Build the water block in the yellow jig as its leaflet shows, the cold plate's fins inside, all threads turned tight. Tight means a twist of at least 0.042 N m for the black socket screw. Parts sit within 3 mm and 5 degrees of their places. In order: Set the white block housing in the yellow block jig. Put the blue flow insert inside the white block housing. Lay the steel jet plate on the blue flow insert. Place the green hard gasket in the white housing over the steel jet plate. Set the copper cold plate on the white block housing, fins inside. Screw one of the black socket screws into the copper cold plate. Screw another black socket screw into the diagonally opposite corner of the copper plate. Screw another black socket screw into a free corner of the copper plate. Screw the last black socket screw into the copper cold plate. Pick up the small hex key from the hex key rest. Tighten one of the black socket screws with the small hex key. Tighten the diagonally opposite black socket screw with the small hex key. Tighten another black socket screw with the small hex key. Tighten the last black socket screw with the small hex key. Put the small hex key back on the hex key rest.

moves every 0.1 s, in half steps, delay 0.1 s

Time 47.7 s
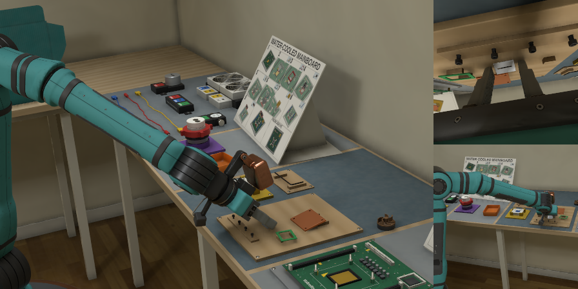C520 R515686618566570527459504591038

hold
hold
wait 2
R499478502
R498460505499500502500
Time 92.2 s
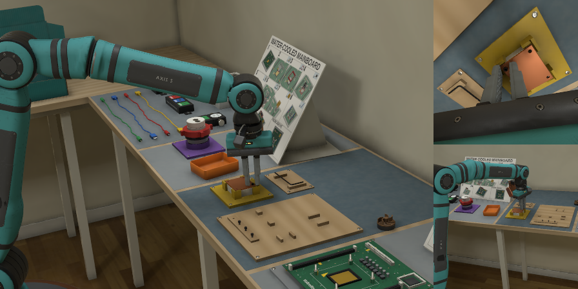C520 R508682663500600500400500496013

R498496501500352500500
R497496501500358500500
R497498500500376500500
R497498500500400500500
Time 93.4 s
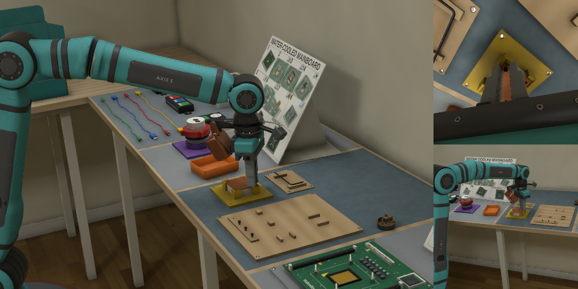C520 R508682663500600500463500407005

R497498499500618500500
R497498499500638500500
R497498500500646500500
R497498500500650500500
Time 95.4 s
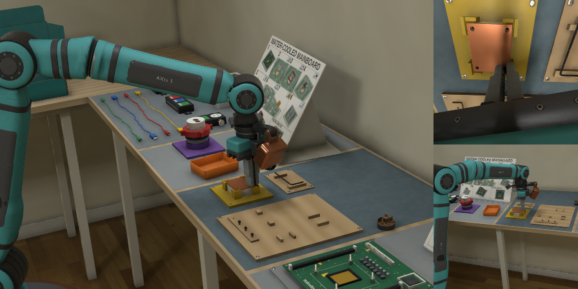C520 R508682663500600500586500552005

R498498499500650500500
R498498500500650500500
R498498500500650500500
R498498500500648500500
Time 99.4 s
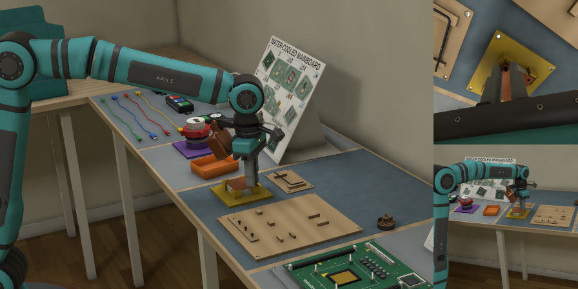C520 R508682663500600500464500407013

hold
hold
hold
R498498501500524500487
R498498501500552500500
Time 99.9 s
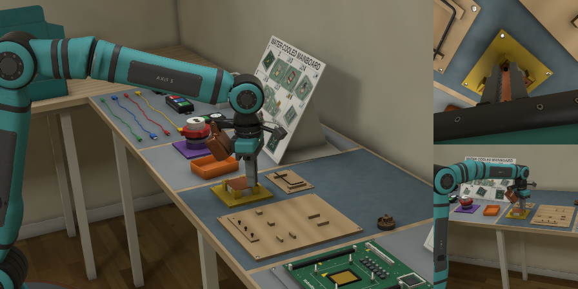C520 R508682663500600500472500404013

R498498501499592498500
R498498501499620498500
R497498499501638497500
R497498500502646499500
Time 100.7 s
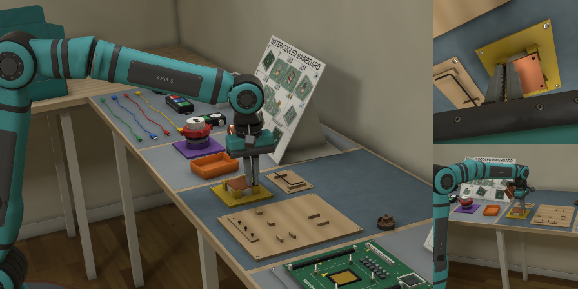C520 R508682663500600499400500498005

R498498500500650498500
R498498501502648499500
R497498499502648499500
R497498500502648499500
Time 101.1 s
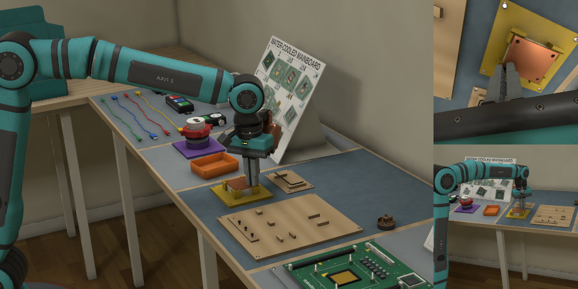C520 R508682663500600500423500564005

R497498500500650500500
R497498501500650500500
R498498499500650500500
R498498500500650500500
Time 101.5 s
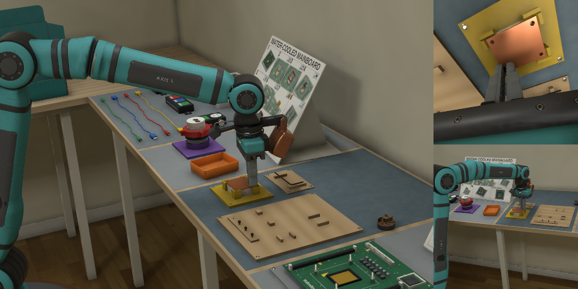C520 R508682663500600500492500600005

R498498500500650500500
R496498501500650500500
R496498500500650500500
R497498500500650500500
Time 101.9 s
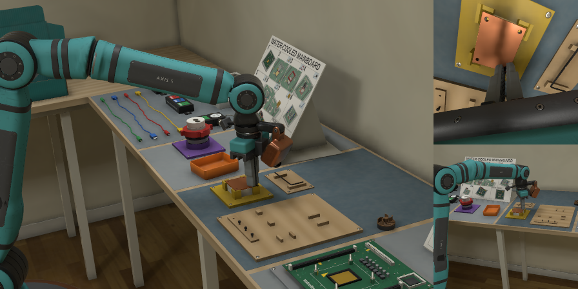C520 R508682663500600500566500575005

R497498500500650500500
R497498501500650500500
R498498500500650500500
R498498500500650500500
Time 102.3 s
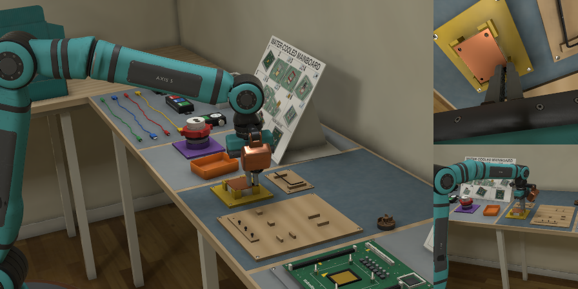C520 R508682663500600500600500504005

R498498500500650500500
R498498501500650500500
R497498499500638500500
R497498500500618500500
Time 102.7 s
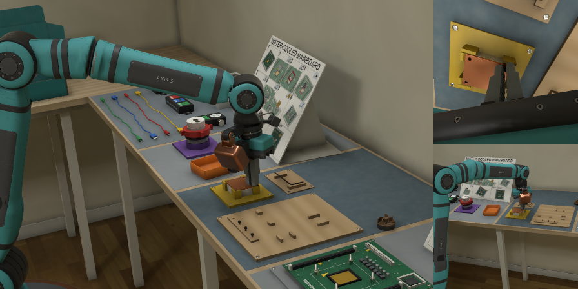C520 R508682663500600500565500424005

R496498499500584500500
R497498501500548500510
R497498501500522500508
hold
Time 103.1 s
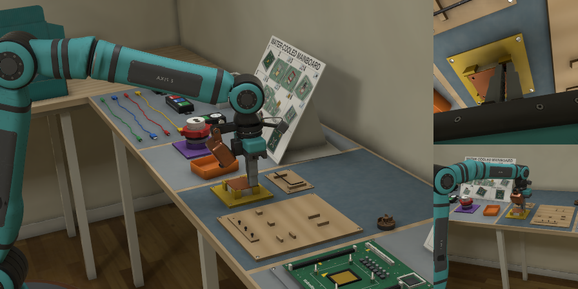C520 R508682663500600499526499404005

hold
hold
hold
hold
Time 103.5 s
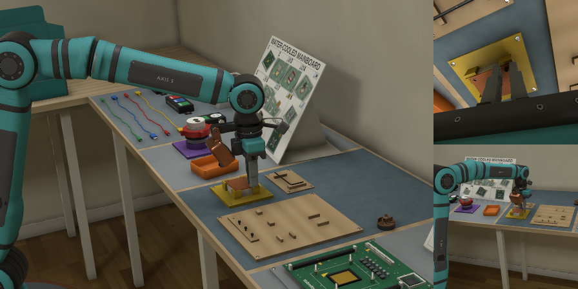C520 R508682663500600499523500403013

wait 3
R496496499
R497496497
hold
hold
R498496500
hold
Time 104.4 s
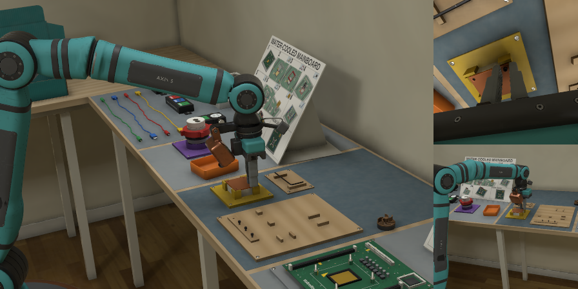C520 R508682663500600500523500403013

hold
R495482488
R491472477500496498500
R490470465500478498500
R489478460500454498500
R490490458500418500500
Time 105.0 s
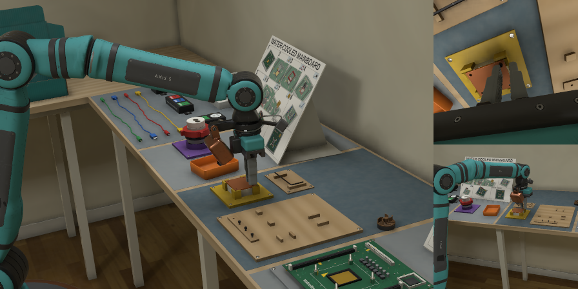C520 R507679660500600500526500403013

R489496456500388500500
R489498457500368500500
R487498458500358500500
R488496458499356499500
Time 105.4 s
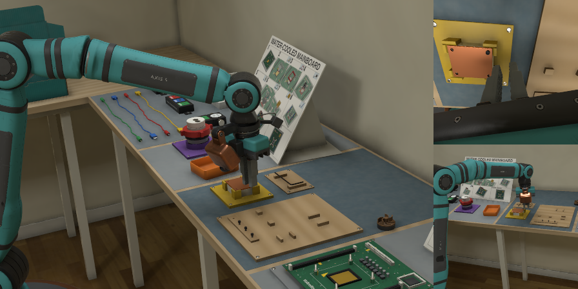C520 R506678654500600500569500428013

R487496458497356500500
R488496457497356499500
R486498458498356500500
R487498456500354500500
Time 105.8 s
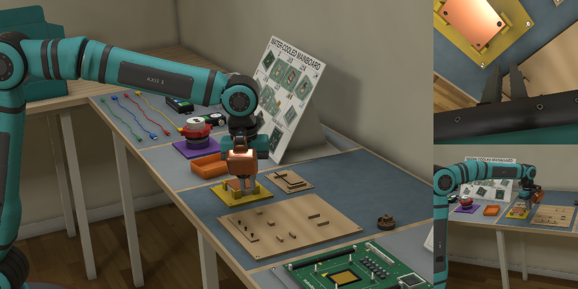C520 R505678647500600500600500497013

R487498457500354500500
R487496456500354500500
R487496457498356499500
R487496458499356499500
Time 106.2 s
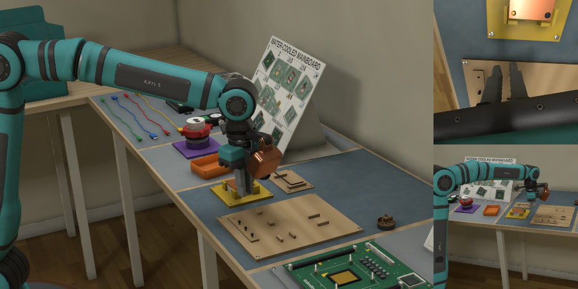C520 R503678640500600500573500569013

R487496458500356500500
R489498457500356500500
R488498458500354500500
R488498458500354500500
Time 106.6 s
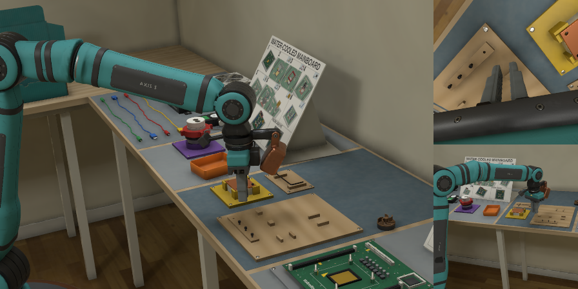C520 R501678634500600500504500600013

R488496458500354500500
R488496457500356500500
R490498459500356500500
R489498459500356500500
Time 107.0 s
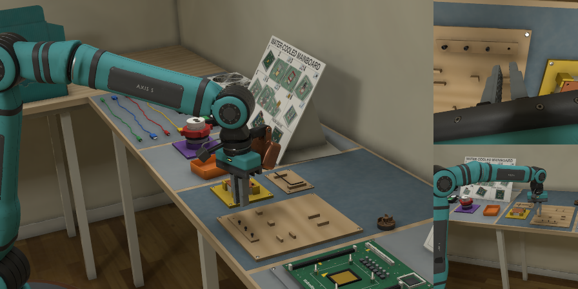C520 R500678626500600500425500567013

R489500461500354500500
R490502469500354500500
R493508479500354500500
R495512488498356500500
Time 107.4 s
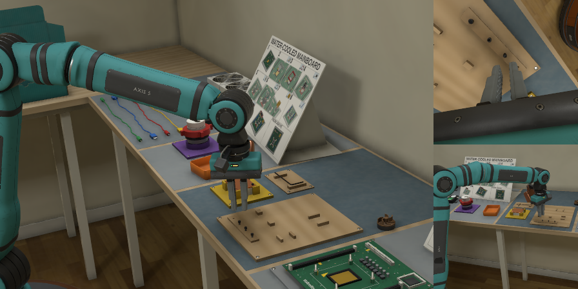C520 R499678621500600500400500504013

R497514491498360500500
R496514492498378499500
R495512492500402500500
R495508496500436500500
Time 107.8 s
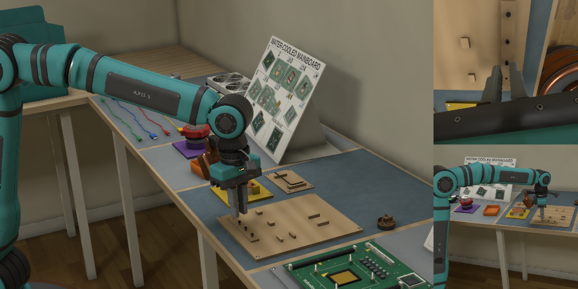C520 R498681619500600500429500430013

hold
hold
R497498499
hold
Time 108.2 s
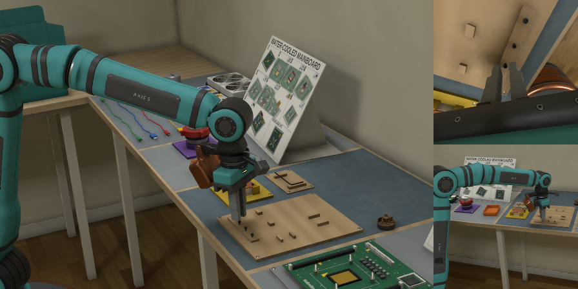C520 R498682619500600500445500416013

hold
R497504499
R498512501
R498514501
R498514501
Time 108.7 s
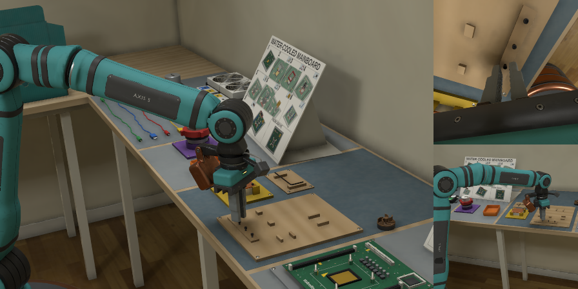C520 R498683619500600500445500416013

hold
hold
hold
hold
R497498499500500500487
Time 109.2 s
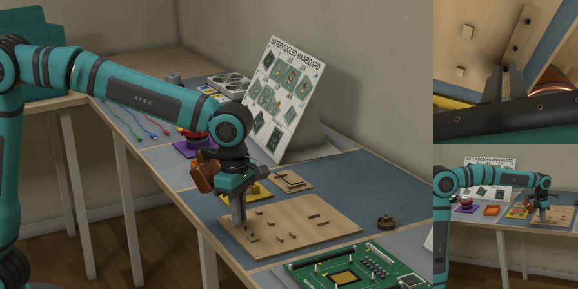C520 R498685619500600500445500416013

hold
hold
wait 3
R497480499500498500500
R498460504500494500500
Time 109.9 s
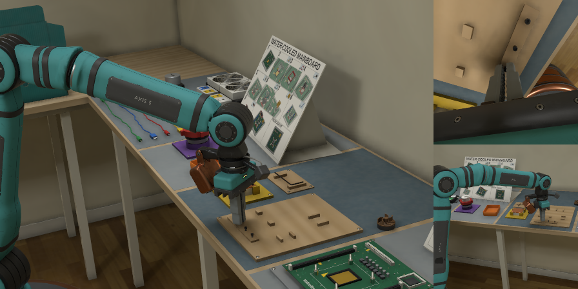C520 R498685619500600500445500416005

R495444522500488500500
R493440548500482500500
R491456583500480500500
R488472614500478500500
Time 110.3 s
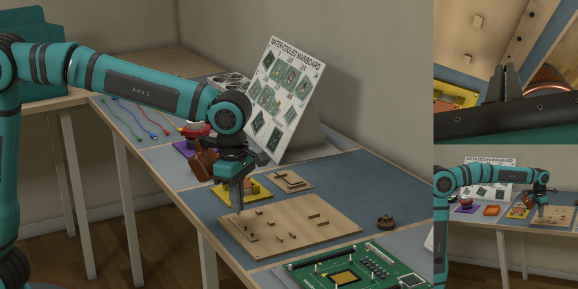C520 R497677625500600500452500412005

R485488634500478500500
R483496643502478499500
R482496644502478499500
R483498645502478499500
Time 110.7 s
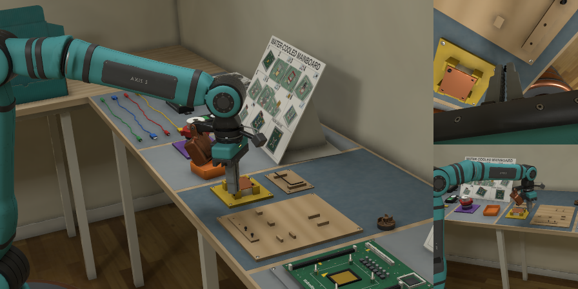C520 R496676643500600499461499408005

R484498642502478499500
R484500636502480499500
R487510606502482499500
R492518569502486499500
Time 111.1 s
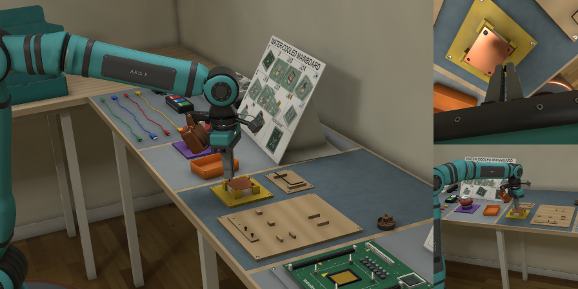C520 R494676665500600499472500404005

R495520535
hold
hold
hold
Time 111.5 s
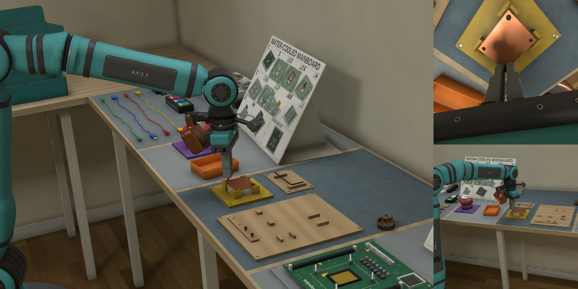C520 R493679671500600500477500403005

hold
R498500500
R498502500
R498506500
R498508500
R498510499
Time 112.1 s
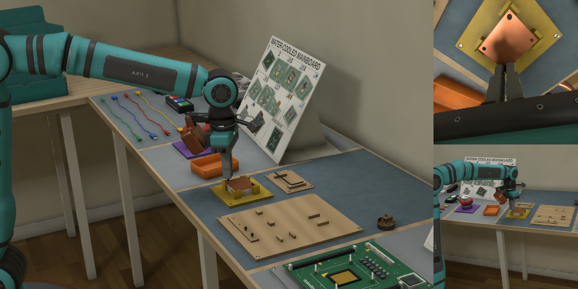C520 R493679672500600500477500403005

R498508499
R498506499
R498502499498500500500
hold
